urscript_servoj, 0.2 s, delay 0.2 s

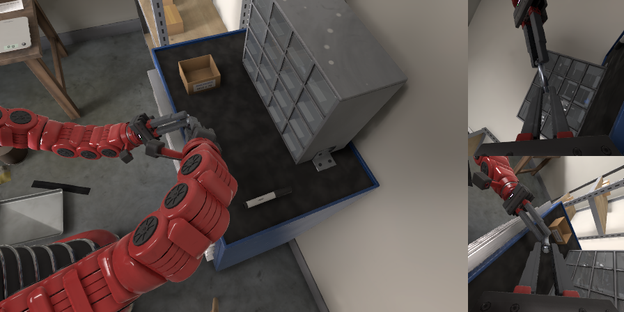R joints 24 23 -17 12 41 -34 60, 699 71 158, 10 79 -60, 54 46 70, 18. L joints -55 -4 33 15 -99 -18 -75, 696 125 114, 83 -28 47, 30 -49 -82, 12. Torso joints 731. Camera 628 -257 699, 23 38 -90, 93 -37 8
servoj([0.4174, 0.4090, -0.3014, 0.2166, 0.7107, -0.5951, 1.0470]) # right
rq_move(197) # right
servoj([-0.9553, -0.0782, 0.5676, 0.2593, -1.7253, -0.3073, -1.3027]) # left
rq_move(217) # left
set_torso([0.731])

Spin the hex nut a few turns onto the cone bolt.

servoj([0.5838, 0.4398, -0.4047, 0.1571, 0.6971, -0.5499, 2.0940]) # right
rq_move(216) # right
servoj([-0.9512, -0.0779, 0.5671, 0.2611, -1.7235, -0.3061, -1.3078]) # left
rq_move(255) # left
